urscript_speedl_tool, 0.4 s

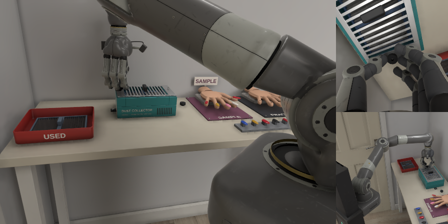R -172 235 860, 0 100 0, -18 0 -98, 23, tips 0 -23 176, 30 14 176, 0 24 179, -30 15 176. Base. Camera 347, 2 37 93, 100 -6 0

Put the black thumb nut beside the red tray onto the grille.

speedl(in_tool([0.001, 0.001, -0.001, -0.01, 0.00, -1.68]), a=5)
rq_move(196)
set_thumb([0.000, -0.016, -0.002])
set_index([0.000, 0.027, 0.002])
set_middle([0.000, 0.010, -0.002])
set_ring([0.000, 0.027, 0.002])
set_base([0.000, 0.000, 0.000])
